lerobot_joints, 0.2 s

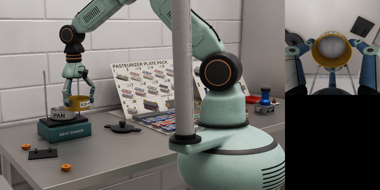R joints -30 33 89 -3 56 -28, 472 276 175, -1 -1 -100, 51 86 -2, 94, tips 0 -57 147, 47 26 146, -47 27 147. Torso joints 317. Base. Camera -744 850 460, 79 -58 -20, -59 -81 0
{"j1.pos": -30.4, "j2.pos": 32.8, "j3.pos": 88.6, "j4.pos": -2.7, "j5.pos": 55.9, "j6.pos": -27.7, "grip.pos": 66, "thumb_x.pos": 0.0, "thumb_y.pos": -57.4, "thumb_z.pos": 146.7, "index_x.pos": 46.9, "index_y.pos": 26.4, "index_z.pos": 146.5, "middle_x.pos": -47.3, "middle_y.pos": 26.7, "middle_z.pos": 146.6, "t1.pos": 317.5, "forward.pos": 0.0, "left.pos": 0.0, "turn_left.pos": 0.0}

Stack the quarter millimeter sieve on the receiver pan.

{"j1.pos": -28.4, "j2.pos": 38.8, "j3.pos": 77.0, "j4.pos": -2.5, "j5.pos": 60.8, "j6.pos": -30.1, "grip.pos": 56, "thumb_x.pos": 0.0, "thumb_y.pos": -31.3, "thumb_z.pos": 143.7, "index_x.pos": 9.3, "index_y.pos": 6.1, "index_z.pos": 135.9, "middle_x.pos": -8.8, "middle_y.pos": 5.9, "middle_z.pos": 136.0, "t1.pos": 317.5, "forward.pos": 0.0, "left.pos": 0.0, "turn_left.pos": 0.0}
